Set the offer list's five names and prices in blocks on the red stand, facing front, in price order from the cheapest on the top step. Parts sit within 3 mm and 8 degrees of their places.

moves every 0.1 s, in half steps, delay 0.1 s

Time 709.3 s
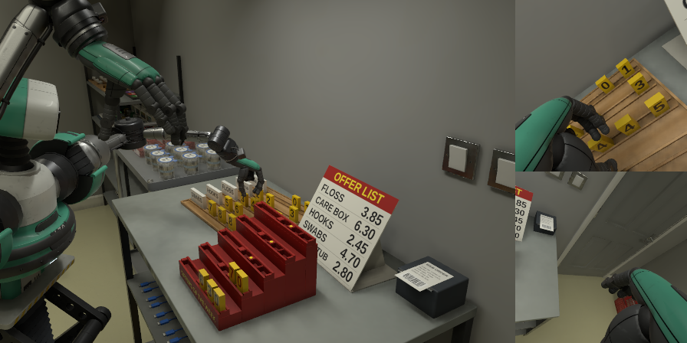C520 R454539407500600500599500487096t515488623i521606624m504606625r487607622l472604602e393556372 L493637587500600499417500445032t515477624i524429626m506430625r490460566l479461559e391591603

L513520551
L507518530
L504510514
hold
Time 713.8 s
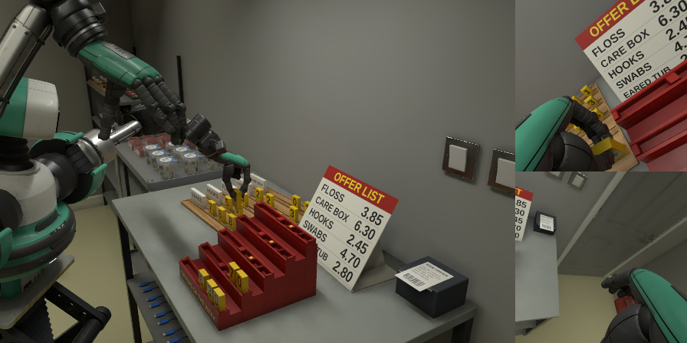C520 R454539407499600500599500487096t515488623i521606624m504606625r487607622l472604602e392556372 L482614525501600501414501449009t515467624i524444626m507442625r490457556l478458551e416571585

L486514394e551476434
L486522396498502501500e550478428
L487526398500502500500e548484424
L488532399500504500500e544490424
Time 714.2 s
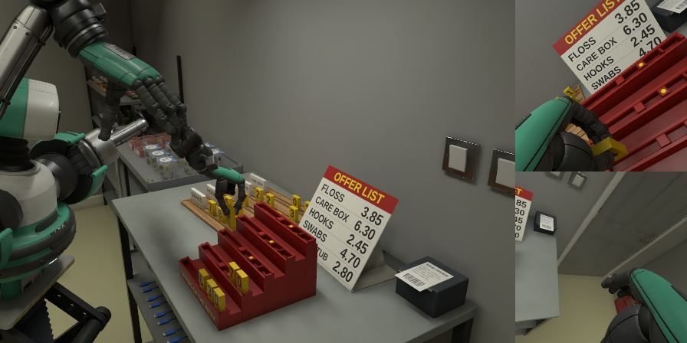C520 R454539407499600500599500487096t515488623i521606624m504606625r487607622l472604602e392556372 L479618503500600500413500450009t515467624i524444626m507442625r490457556l478458551e427567570

L490538403
L492536413t503485495i499508497m499507496
L495532427
L495528452
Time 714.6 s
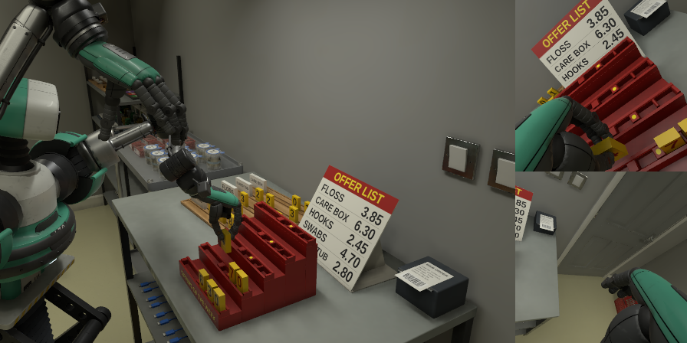C520 R454540407499600500599501487096t515488623i521606624m504606625r487607622l472604602e393556372 L477626484500600501413500451009t515467624i525443626m507442625r490457556l478458551e435568554

L498522472
L499514489
hold
hold
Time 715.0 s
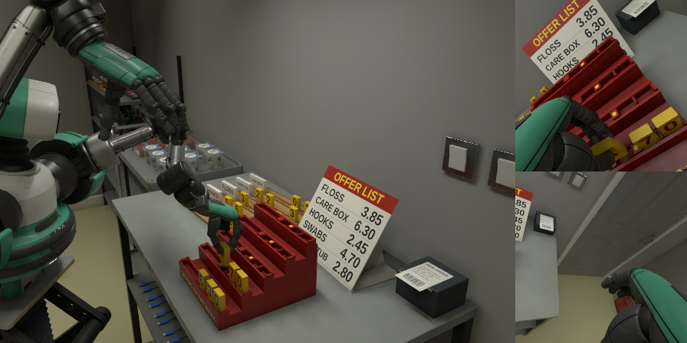C520 R454539407499600500599500487096t515488623i521606624m504606625r487607622l472604602e393556372 L477629480500600500413500451009t515467624i525443626m507442625r490457556l478458551e436569550

hold
hold
hold
L499498503
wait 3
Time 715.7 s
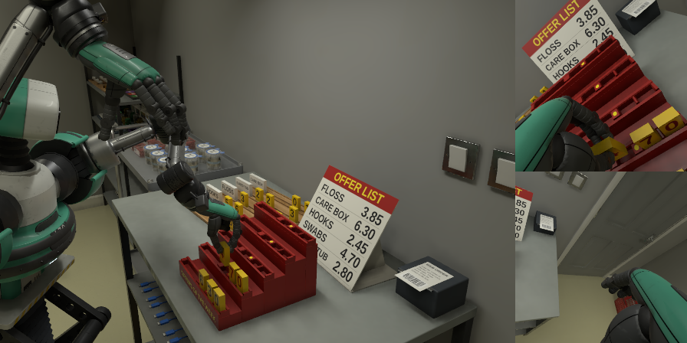C520 R454539407499600500599501487096t515488623i521606624m504606625r487607622l472604602e393556372 L477629481500600500413500452009t515467624i525443626m507442625r490457556l478458551e436569551

L500508500497496499500
L502516499495492498500
L501520502495494498500
L500520500
L500518500
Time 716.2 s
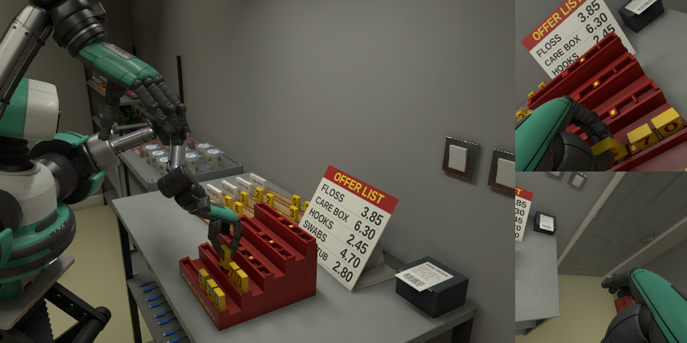C520 R454540407499600500599501487096t515488623i521606624m504606625r487607622l472604602e393556372 L477632481501600497414500448009t515467624i525443626m507442625r490457556l478458551e437572551

L500518500e500500500
L500514500
L500510500
hold
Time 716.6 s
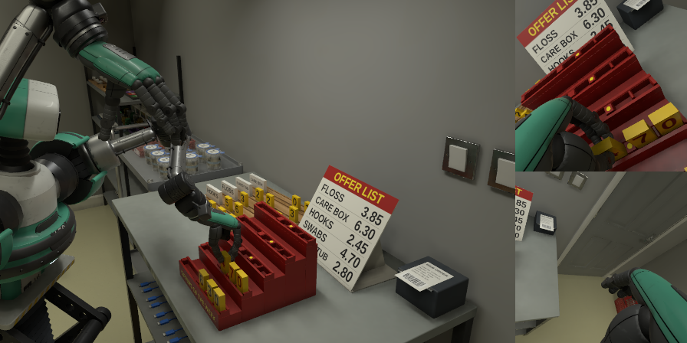C520 R454540407499600500599501487096t515488623i521606624m504606625r487607622l472604602e393556372 L477636481501600497414500448009t515467624i525443626m507442625r490457556l478458551e437572551

hold
hold
L500500500t502492498i499504499m500503499
L500502500t500501500i500501500m500501500
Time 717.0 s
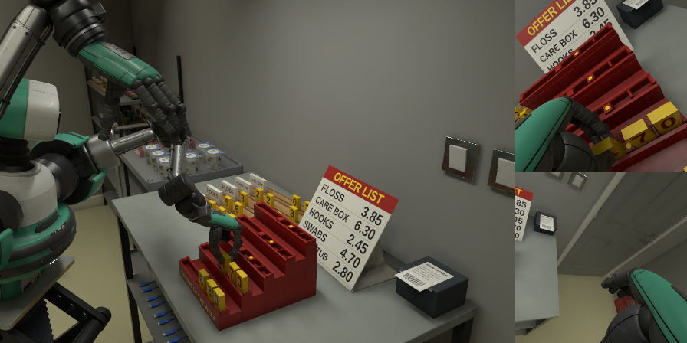C520 R454539407499600500599500487096t515488623i521606624m504606625r487607622l472604602e393556372 L478636481501600497414500448010t515467624i525443626m507442625r490457556l478458551e437572551

Li500499500m500499500
Lt500501500i500499500m500498500
L498498501t500501500i500497500m500497500
L498494501t500502500i500497500m500497500
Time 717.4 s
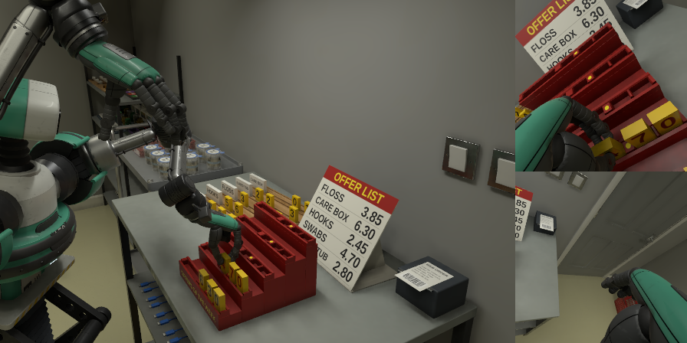C520 R454539407499600500599501487096t515488623i521606624m504606625r487607622l472604602e393556372 L477636481501600497414500448014t515469625i525441626m507440625r490457556l478458551e437572551

L500484500t500508500i499489499m500492500r500500503l500501503
L500472500t500508500i499489499m500491500r500501504
L499462503t500505500r500502507l501502506
L498460510l500501503
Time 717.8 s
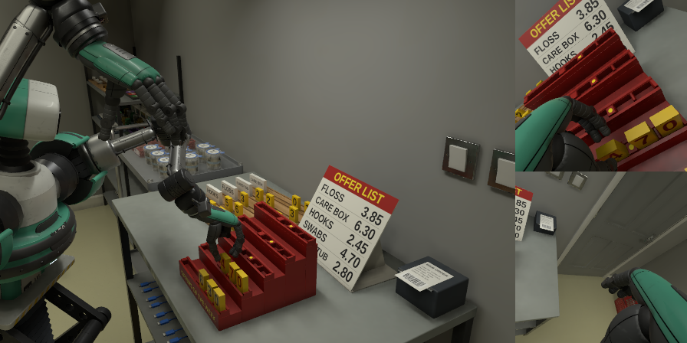C520 R454539407499600500599501487096t515488623i521606624m504606625r487607622l472604602e393556372 L477631481501600497414500448032t515477625i524430625m507431625r490459560l478460555e436570551

L493470528r499499503l500500503
L487484548r500500502l500500502
L481492573r500500502e471494569
L477496592
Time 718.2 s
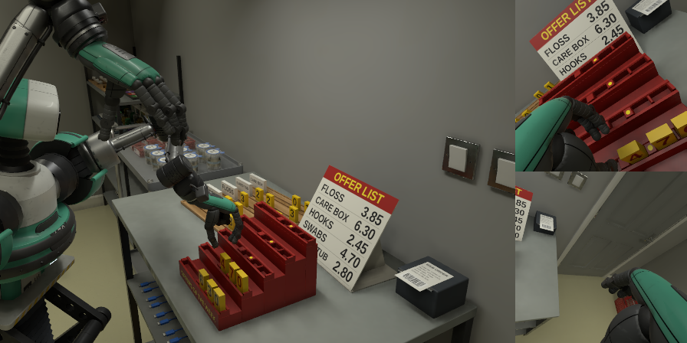C520 R454540407499600500599501487096t515488623i521606624m504606625r487607622l472604602e393556372 L475627490502600497414500448033t515477625i524429625m507430625r490459565l478460558e432569561

L473498603r500501501l501500501
L474500609501498502500r500501501
L481500610
L488500612503498501500l500501501e425524586
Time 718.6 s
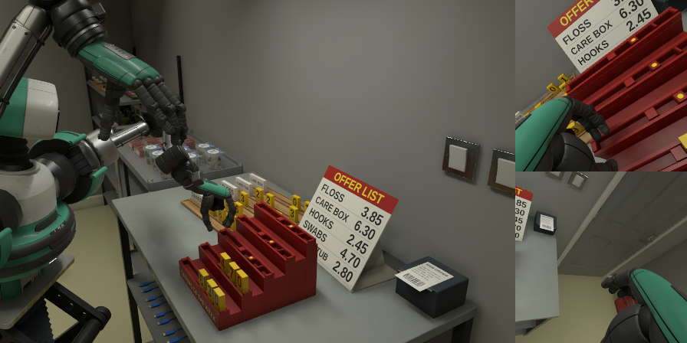C520 R454540407499600500599501487096t515488623i521606624m504606625r487607622l472604602e392556372 L470627513501600497415499448033t515477625i524429625m507430625r490460566l479460559e420573582

L495504613
L500508613503498501500
L502512612
L504514611
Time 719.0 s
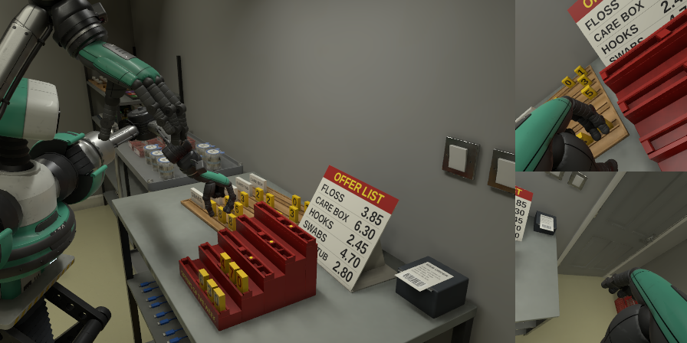C520 R454539407499600500599500487096t515488623i521606624m504606625r487607622l472604602e393556372 L470628536501600497415500447033t515477625i524429625m507430625r490460566l478461560e403582597

L506516612502498499500
L506516612502496499500
L504518611
L503518609503498501500
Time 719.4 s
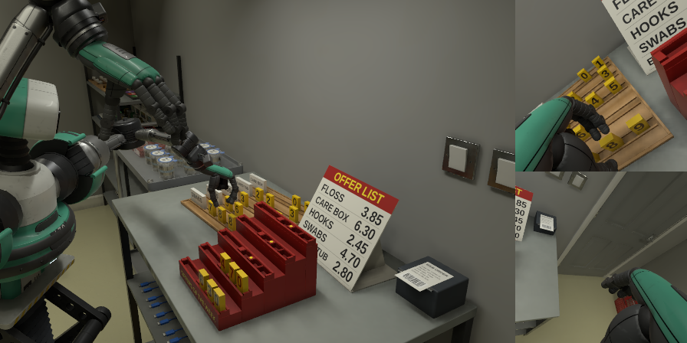C520 R454539407499600500599501487096t515488623i521606624m504606625r487607622l472604602e393556372 L471632559501600498416500446033t515477625i524429625m507430625r490460566l478461560e386592604

L503520609
L501522610e440540504
L501522610502498499500
L502520607
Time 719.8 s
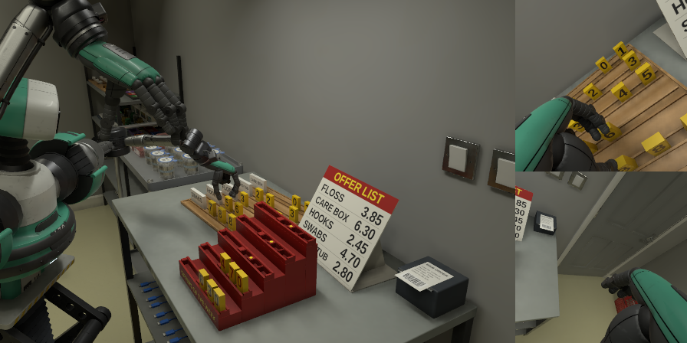C520 R454540407499600500599501487096t515488623i521606624m504606625r487607622l472604602e393556372 L472637583501600499416500445033t515477625i524429625m507430625r490460566l478461560e374600606

L499518598
L500516584
L500514557
L501514535
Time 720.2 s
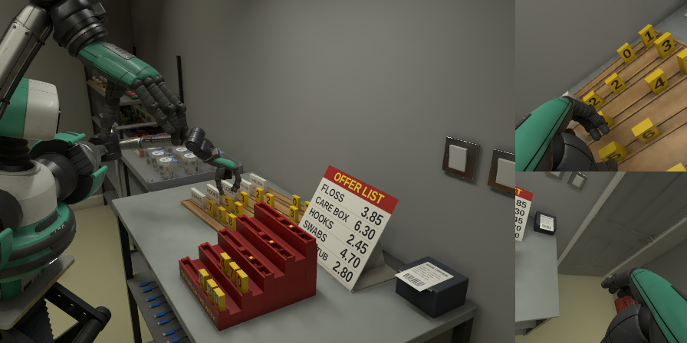C520 R454539407500600500599500487096t515488623i521606624m504606625r487607622l472604602e393556372 L472640600501600499417500445033t515477625i524429625m507430625r490460566l478461560e368602606

L501510515
hold
hold
hold
hold
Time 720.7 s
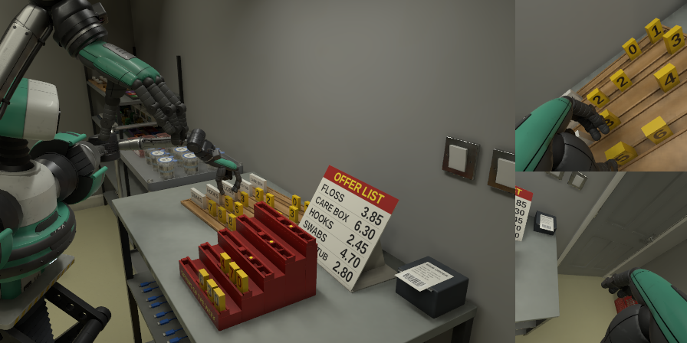C520 R454539407499600500599500487096t515488623i521606624m504606625r487607622l472604602e393556372 L472642602501600500417501445033t515477625i524429625m507430625r490460566l478461560e367602606

L502512499t500496500i500503500m500503500
L501526497t500494500i500505500m500505500
L501534497t500494500i500505500m500505500e497508499
L500532500t500495500i500505500m500505500
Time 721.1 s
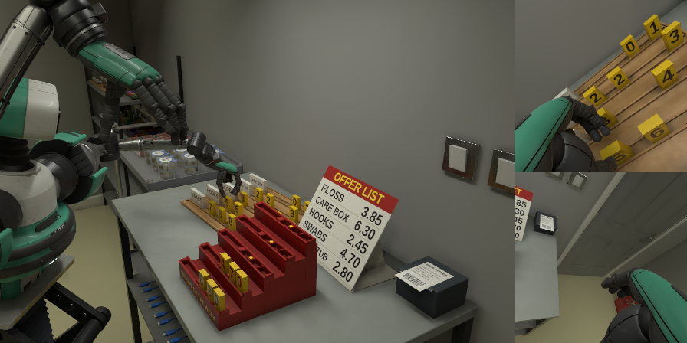C520 R454539407499600500599500487096t515488623i521606624m504606625r487607622l472604602e393556372 L472646602501600499417501445023t515472625i524434625m507434625r490460566l478461560e367603606

L501524502t500495500i500505500m500505500
L498514501t500495500i500505500m500505500
Lt500495500i500505500m500505500
Lt500495500i500505500m500505500
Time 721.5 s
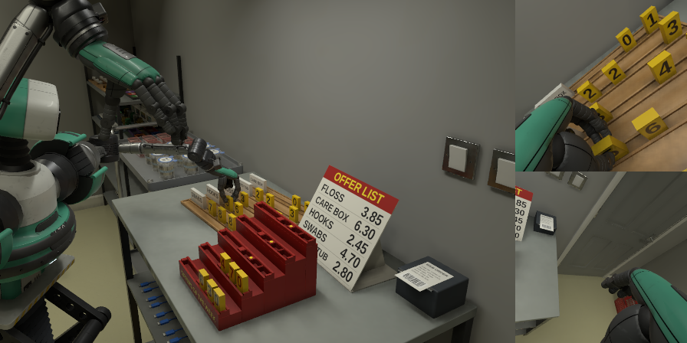C520 R454539407499600500599500487096t515488623i521606624m504606625r487607622l472604602e393556372 L472650602501600499417501445012t515467625i524439625m507440626r490460566l478461560e367603606

L500500500t500500499i500505500m499500500
Lt500494498i499502499m499502499
Lt501488496i499503498m499505497r500499498l501499498
Lt501483495i498505498m500507497r500500497
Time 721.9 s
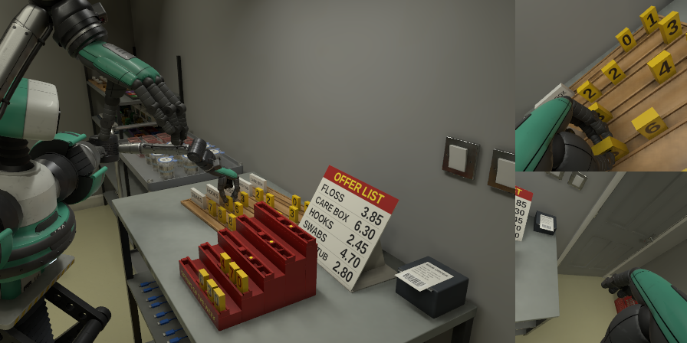C520 R454539407499600500599500487096t515488623i521606624m504606625r487607622l472604602e393556372 L472650602501600499417501445011t515466624i524441625m506441626r490460566l479461559e367603606

L500498500i499506498m500507497r500500497l501500497
L500486500i499507498r500500497l501500497
L498472496r500500497
L495460485r500500497l500500498
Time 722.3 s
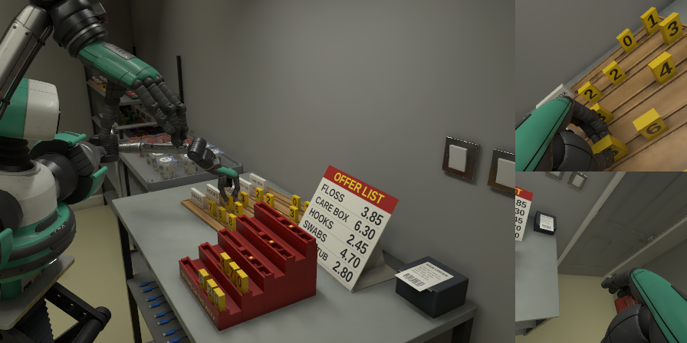C520 R454539407499600500599501487096t515488623i521606624m504606625r487607622l472604602e393556372 L472647602501600499417501445009t515465624i524441625m506441625r490460562l479461556e367603606

L490452469r500500497l500500498
L489446443
L493442424r500499497l500499498
L504444410
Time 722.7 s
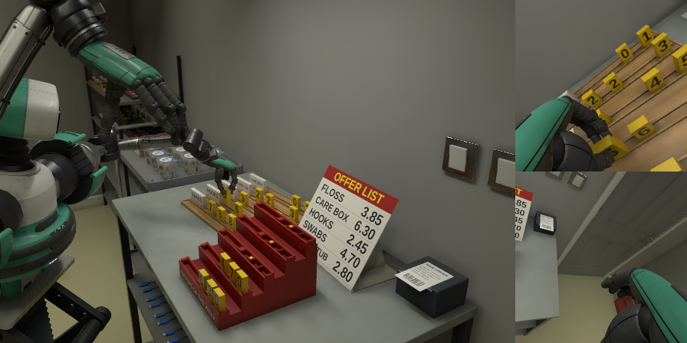C520 R454539407499600500599500487096t515488623i521606624m504606625r487607622l472604602e393556372 L470636591502600500417501445009t515465624i524441625m506441625r490460559l479460553e369602606

L516448402
L523452399498502501500r499499499l500499499
L525456398
L528458399500502500500
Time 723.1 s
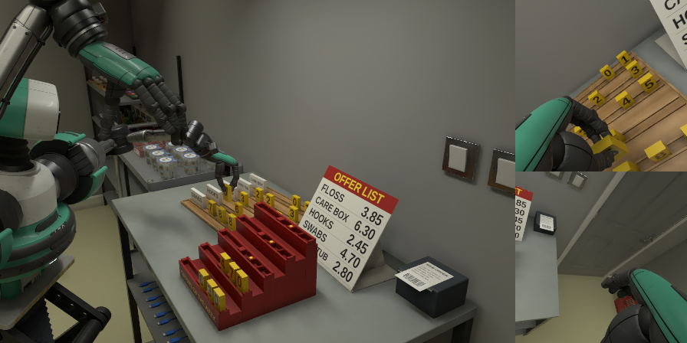C520 R454539407499600500599501487096t515488623i521606624m504606625r487607622l472604602e393556372 L474626570501600499416501445009t515465624i524441625m506441625r490458557l478459552e383594605

L528460399r500499499l500499499e580446473
L525462398500504500500e579438465
L524462396e578438459
L524468396
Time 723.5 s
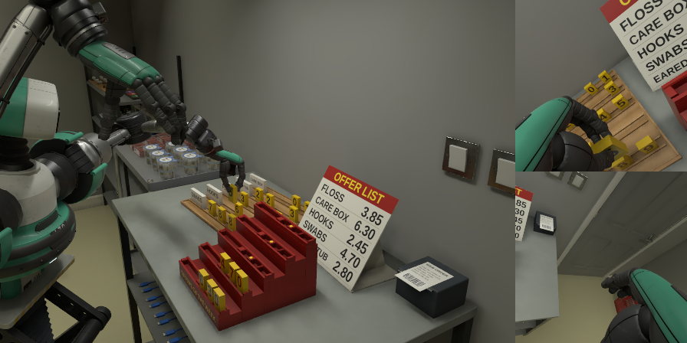C520 R454540407499600500599501487096t515488623i521606624m504606625r487607622l472604602e393556372 L479618549501600500415501447009t515465624i524441625m506441625r490458556l478458551e400581598

L525472393498502501500
L525478393498504501500
L524484391500504500500e569456430
L524490391e565460423
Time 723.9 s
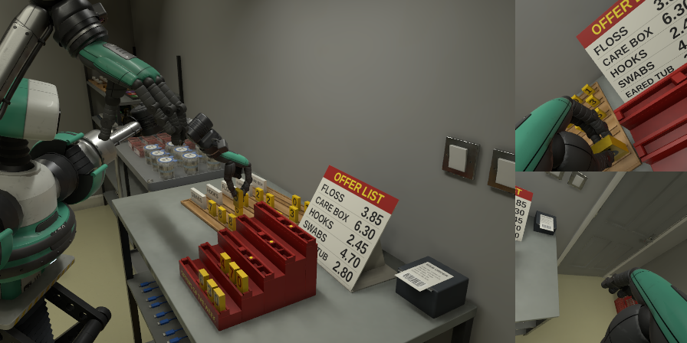C520 R454539407499600500599500487096t515488623i521606624m504606625r487607622l472604602e393556372 L485614527500600500414500448009t515465624i524441625m506441625r490458556l478458551e416572585

L526496391499504498500e560470421
L527504392e556478416
L527508392
L528512394500502500500
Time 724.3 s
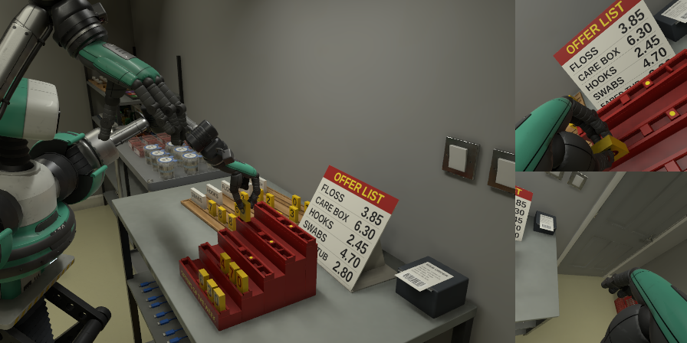C520 R454540407499600500599500487096t515488623i521606624m504606625r487607622l472604602e393556372 L490614504501600500414501450009t515465624i524441625m506441625r490458556l478458551e428566567

L529516393500504500500
L529518393
L529520396497504499500e530506400
L527518408
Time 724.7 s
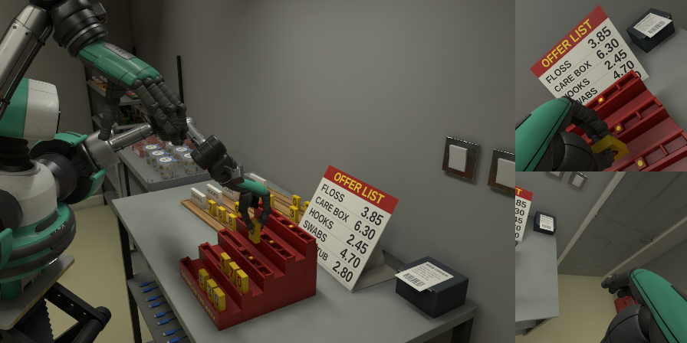C520 R454539407499600500599500487096t515488623i521606624m504606625r487607622l472604602e393556372 L497618481500600500412500452009t515465624i524441625m506441625r490458556l478458551e437567546

L523516423
L517516446
L510514469
L505508487
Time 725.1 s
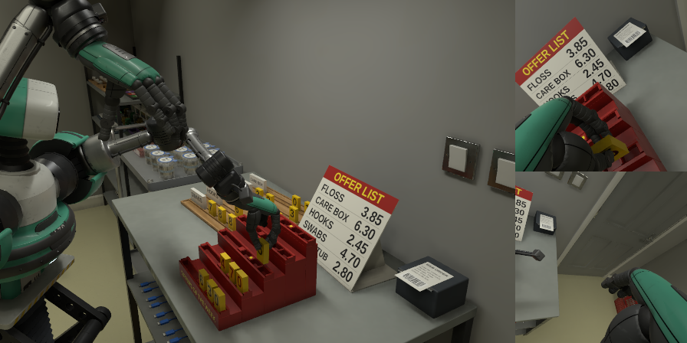C520 R454540407499600500599501487096t515488623i521606624m504606625r487607622l472604602e393556372 L500621469500600500412500452009t515465624i524441625m506441625r490458556l478458551e439570533

hold
hold
hold
L498506501503500496500
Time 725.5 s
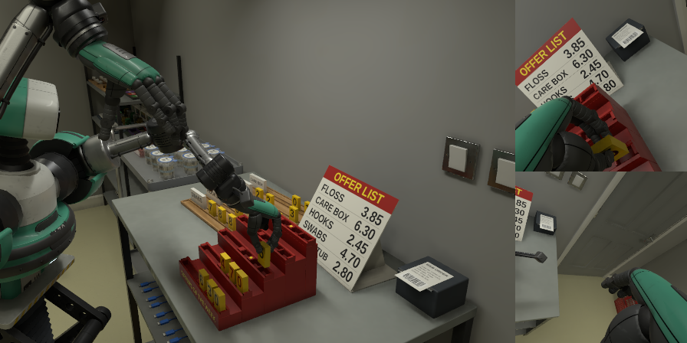C520 R454539407499600500599500487096t515488623i521606624m504606625r487607622l472604602e392556372 L501622468500600499412500452009t515465624i524441625m506441625r490458556l478458551e439571532

L497514499501500493500
L496520497
L500520500501500497500
L500520500
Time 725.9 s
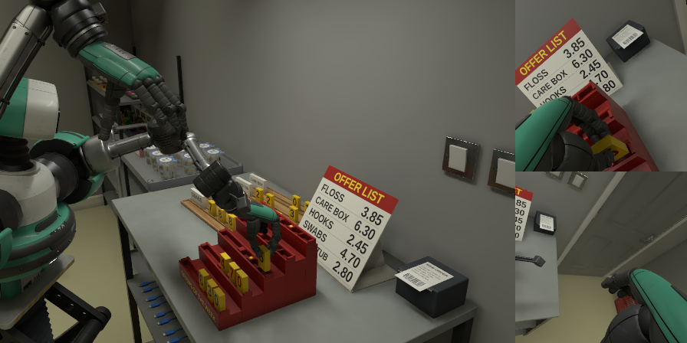C520 R454539407499600500599501487096t515488623i521606624m504606625r487607622l472604602e393556372 L500625468504600500412503452009t515465624i524441625m506441625r490458556l478458551e439572533

L500518500
L500514500
L500510500
hold
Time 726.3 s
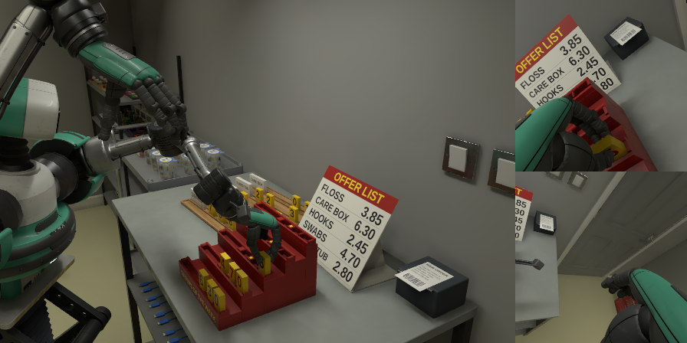C520 R454539407499600500599501487096t515488623i521606624m504606625r487607622l472604602e393556372 L500629468504600501412504452009t515465624i524441625m506441625r490458556l478458551e440573532

hold
L498500501
hold
Lt501490497i499506498m500506498r500499500
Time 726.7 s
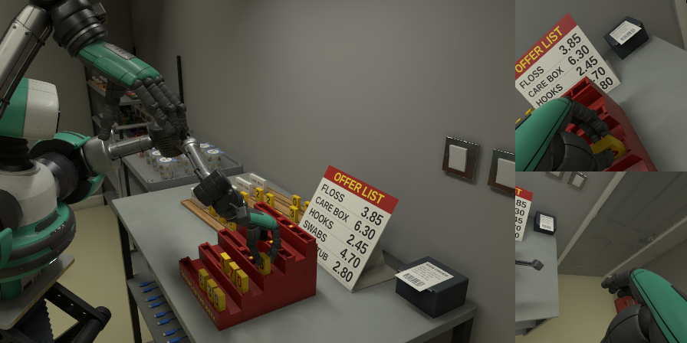C520 R454539407499600500599501487096t515488623i521606624m504606625r487607622l472604602e393556372 L500629468504600501412504452009t515465624i524441625m506441625r490458556l478458551e440573533

Lt500497499i500502499m500502499r500499500
L500500500t500501500i500499500m500499500r500501500
Lt500501500i500498500r500501500
Lt500501500i500498500m500498500
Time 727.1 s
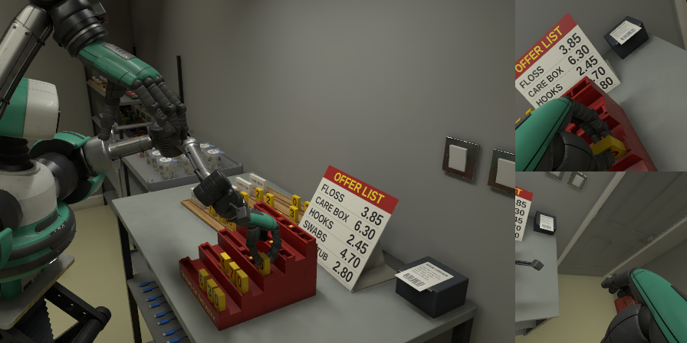C520 R454539407499600500599501487096t515488623i521606624m504606625r487607622l472604602e393556372 L500629468504600501412504452013t515467625i524440626m507439626r490458556l478458551e440574533

Lt500502500i500497500m500498500
L500496500t500506500i500495500m500494500r500500501l500501501e498492496
L500484500t500509500i500491500m500491500r500502503
L500472500r500501506l501502505
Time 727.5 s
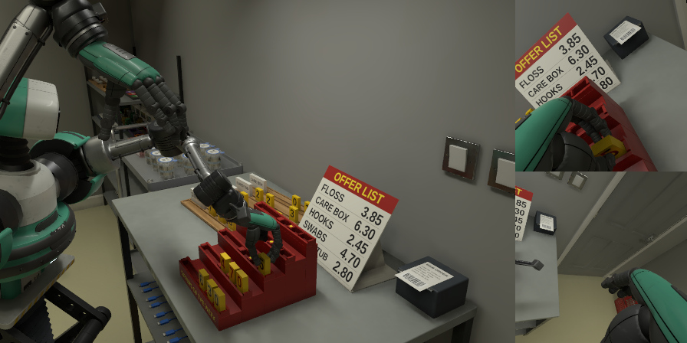C520 R454539407499600500599501487096t515488623i521606624m504606625r487607622l472604602e393556372 L500628468504600501412504452024t515472625i524434625m507433626r490459557l478459552e439572532

L499464503r500501504l501501503
L497460508l501501506
L492468521r500500502
L486484542l500501504
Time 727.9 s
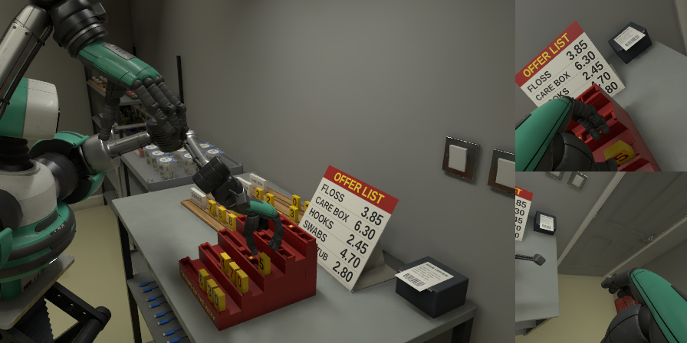C520 R454540407499600500599501487096t515488623i521606624m504606625r487607622l472604602e392556372 L500621470504600500412504452032t515477625i524429625m507429626r490460562l479460558e438569535

L480494565500498500500r500500502e489488567
L475498583r500500502e482486584
L470498596499498503500r500500502e477492592
L467496604499498503500r500500502e469496599
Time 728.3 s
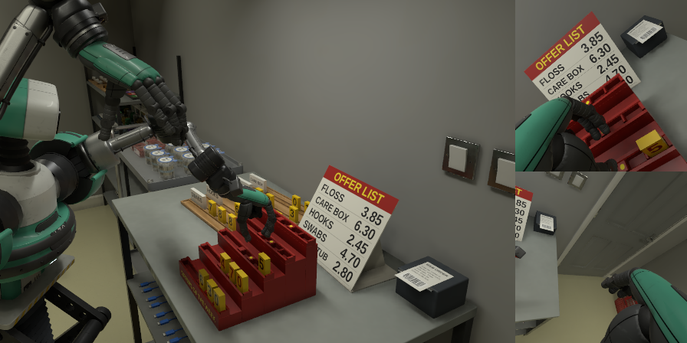C520 R454540407499600500599501487096t515488623i521606624m504606625r487607622l472604602e393557372 L495620486504600500413503451033t515477625i524429625m507429626r490460565l478461560e435567551

L466494607501496502500
L466498607
L467498604501496502500
L467504604
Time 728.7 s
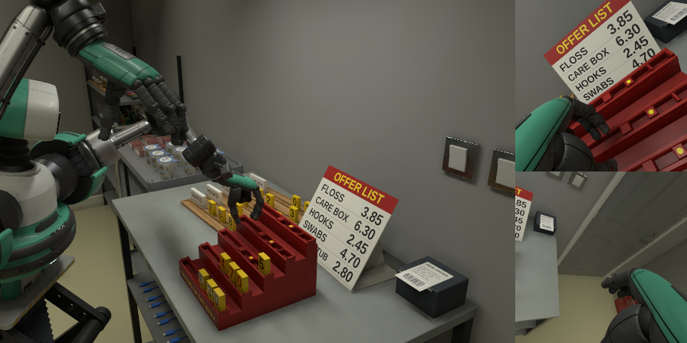C520 R454539407499600500599501487096t515488623i521606624m504606625r487607622l472604602e393556372 L488620508503600500414503449033t515477625i524429625m507429626r490460566l478461560e426569572

L468508606501496502500e440522584
L468512606e432524581
L470518605501496502500
L471522602
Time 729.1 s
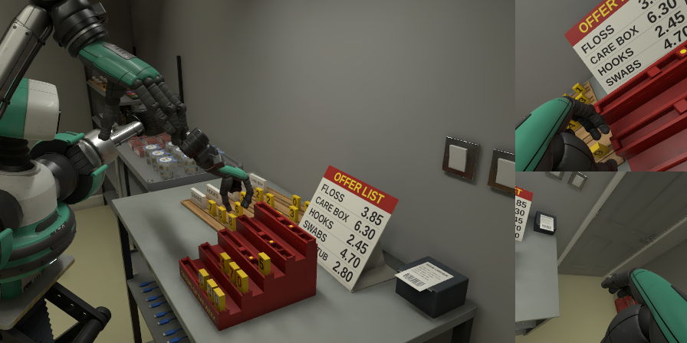C520 R454539407500600500599500487096t515488623i521606624m504606625r487607622l472604602e393556372 L481622530503600500415502448033t515477625i524429625m507429626r490460566l478461560e412575589

L471528602501496502500
L471532602
L472536601499498503500
L474538600499496503500
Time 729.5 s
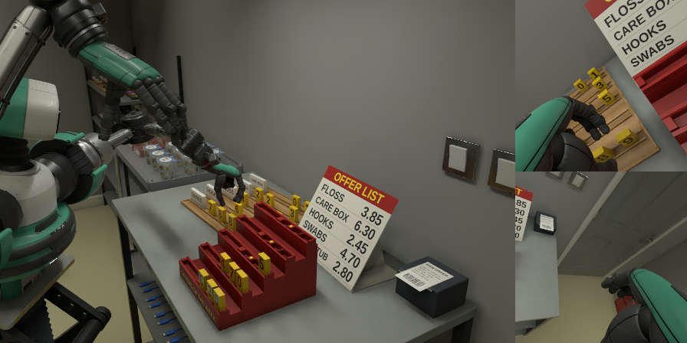C520 R454540407499600500599501487096t515488623i521606624m504606625r487607622l472604602e393556372 L475629551502600499416501446033t515477625i524429625m507429626r490460566l478461560e395587601

L473538599
L473538597
L475534587
L479530574e439542502
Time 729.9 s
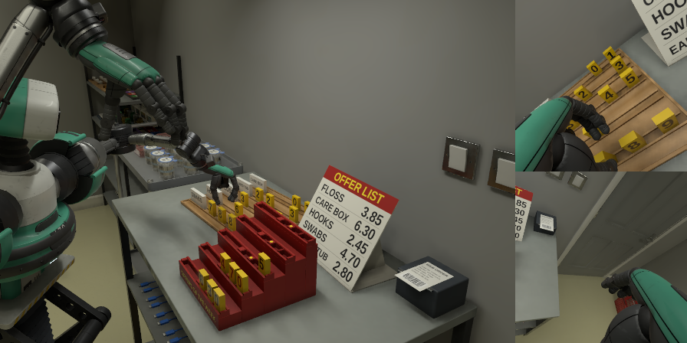C520 R454539407499600500599501487096t515488623i521606624m504606625r487607622l472604602e393556372 L470637571501600499417500445033t515477625i524429625m507429626r490460566l478461560e377597606

L486526551
L494520529
L497514512
L499504503
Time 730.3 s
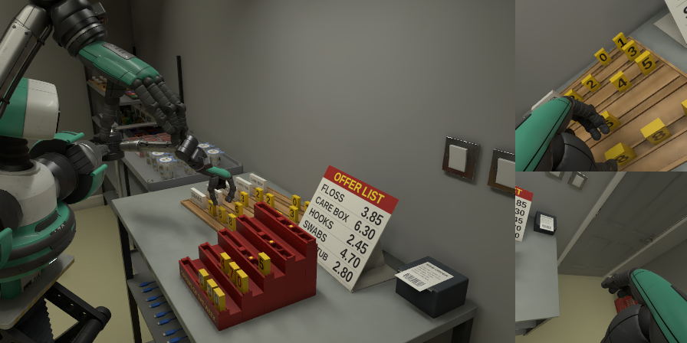C520 R454539407499600500599500487096t515488623i521606624m504606625r487607622l472604602e393556372 L468641579502600499417501445033t515477625i524429625m507429626r490460566l478461560e371602606

hold
hold
L500514500t500496500i499503500m500504500
L502528499t500494500i499505500m500506500
L500534500i500505500m500506500
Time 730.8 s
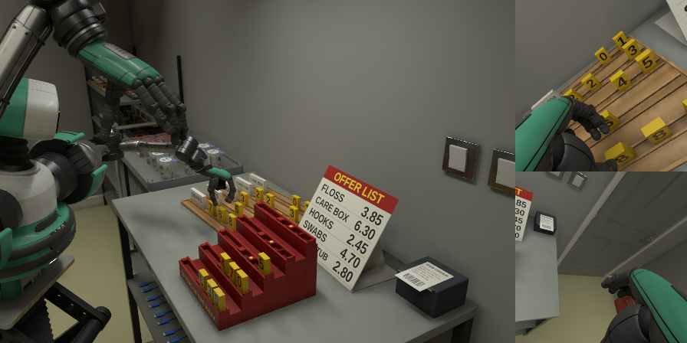C520 R454539407499600500599500487096t515488623i521606624m504606625r487607622l472604602e393556372 L468643579501600499417501445029t515475625i524431625m507431626r490460566l478461560e371602606

L500532500t500495500i500505500m500506500
L497526499t500495500i500505500m500506500
L499514498t500495500i500505500m500506500
L500506500t500495500i500505500m500506500
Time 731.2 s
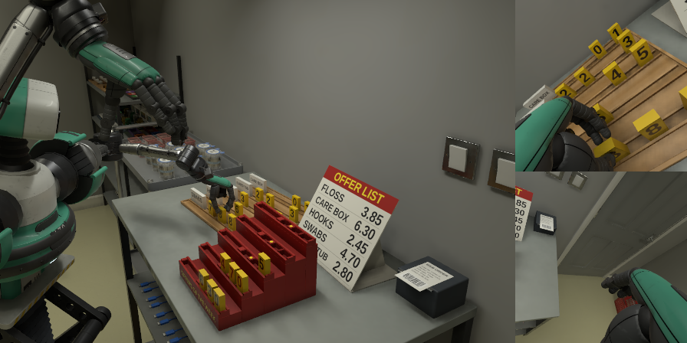C520 R454539407499600500599500487096t515488623i521606624m504606625r487607622l472604602e393556372 L468650579501600499417501445015t515468625i524437626m507439626r490460566l478461560e371602606

Lt500499500i500505500m500502499
L500500500i500506500
Lt500495499i500502500m499504499
Lt501489497i499503498m499506498r500500499l501500499
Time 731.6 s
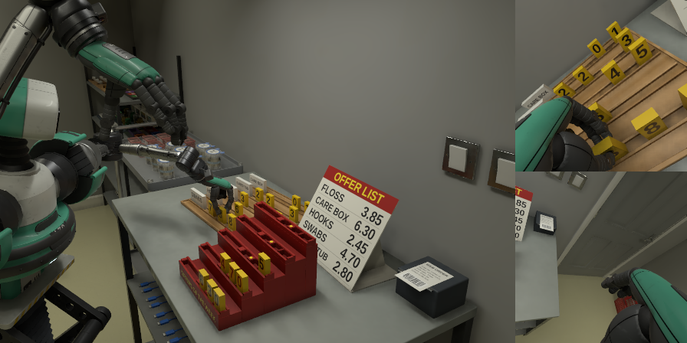C520 R454539407499600500599500487096t515488623i521606624m504606625r487607622l472604602e393556372 L468650579502600499417501445012t515468625i524442626m507441625r490460566l478461560e371602606

Lt501483495i499505497m499508497r500500497l501500497
L500498500t501482494i499507497m500508496
L500486500r500500497l501500497
L499470498t501484495r500500497l501500497
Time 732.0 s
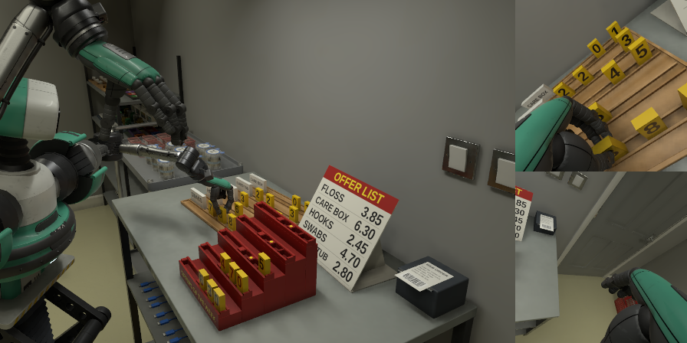C520 R454539407499600500599501487096t515488623i521606624m504606625r487607622l472604602e393556372 L468650579501600499417501445009t515466625i524442625m507442626r490460563l479461557e371601606

L500452491
L504438480r500500497l500500498
L507428463
L512426446r500499497l500499498
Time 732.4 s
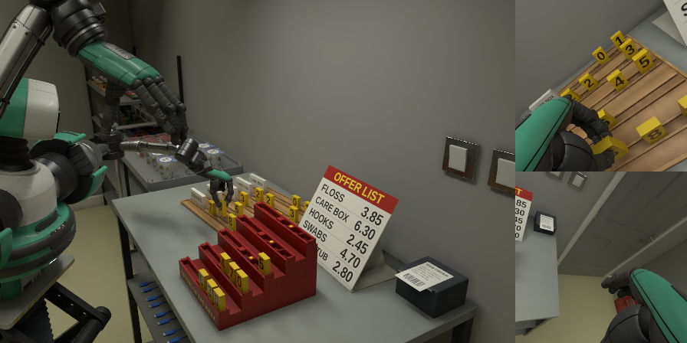C520 R454539407499600500599500487096t515488623i521606624m504606625r487607622l472604602e393556372 L468639576502600499417501445009t515466625i524442625m507442626r491460560l479461554e374599606

L517430428
L520436415
L521442408500502500500i498507498r499499499l500499499
L524448405500504500500
